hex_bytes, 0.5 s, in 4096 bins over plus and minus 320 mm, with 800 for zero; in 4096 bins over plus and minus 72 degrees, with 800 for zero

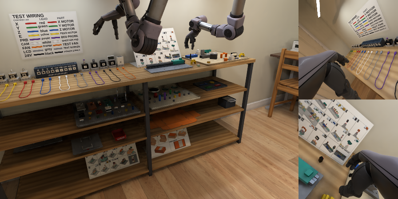R 312 260 1628, 0 100 0, -41 0 91, 57, tips 15 11 124, 24 83 126, 5 83 125, -11 40 66, -27 37 59. L -239 95 1147, -25 97 -4, 97 25 -7, 96, tips 15 12 123, 26 -105 124, 5 -106 125, -16 -106 122, -40 -102 103. Base. Camera 1236, -2 39 92, 100 5 0

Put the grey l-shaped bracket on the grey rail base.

80080080080080080067F80080080080080080080080080080080080080080080080080080080080080000080080080080080080080080080080080080080080080085A47C7FE
